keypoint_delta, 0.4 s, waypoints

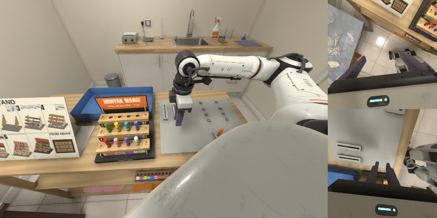R 63 389 316, -1 100 0, 8 0 -100, 28. L -450 233 -33, 0 100 0, 80 0 60, 128. Base. Head -37 45. Camera 557, 0 71 71, 100 0 0

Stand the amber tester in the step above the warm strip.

R641524508501501499501500499 L500500500500499500500499500 B500500500
